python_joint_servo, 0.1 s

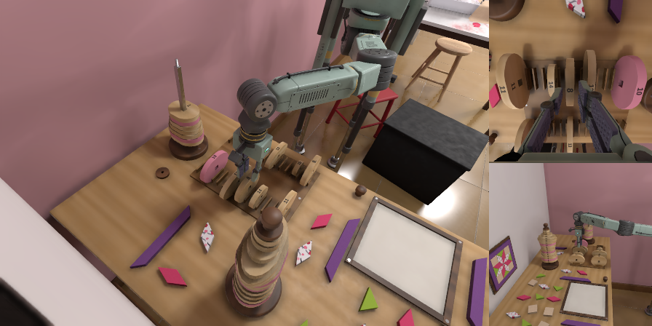R joints -16 103 97 58 -105 -91 149, 869 -144 111, 0 0 -100, -17 -99 0, 27. Torso joints 594. Base. Camera 1310 16 695, -61 -24 -76, -43 90 6
arm.servo_j([-0.284, 1.800, 1.701, 1.007, -1.831, -1.584, 2.602])
arm.gripper.move(0.027)
torso.move(0.594)
base.move(0.000, 0.000, 0.000)

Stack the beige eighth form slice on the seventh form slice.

arm.servo_j([-0.289, 1.781, 1.704, 1.019, -1.817, -1.568, 2.597])
arm.gripper.move(0.024)
